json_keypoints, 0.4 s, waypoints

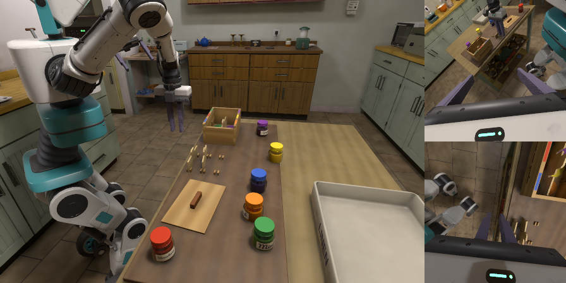R 349 -261 113, 0 0 -100, 62 -78 0, 25. L 421 181 297, 9 -76 -65, -97 7 -22, 128. Base. Camera -61 -994 503, 55 69 -48, 77 -63 -2
{"right": {"points": [348.3, -261.3, 233.0, 334.9, -243.8, 113.0, 362.7, -278.8, 113.1]}, "left": {"points": [409.4, 271.5, 374.5, 348.7, 186.1, 280.2, 492.6, 175.6, 313.1]}, "base": [0.0, 0.0, 0.000]}

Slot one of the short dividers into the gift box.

{"right": {"points": [320.8, -431.0, 239.9, 341.1, -377.6, 132.0, 372.6, -409.3, 131.5]}, "base": [-0.1, 0.0, 0.000]}
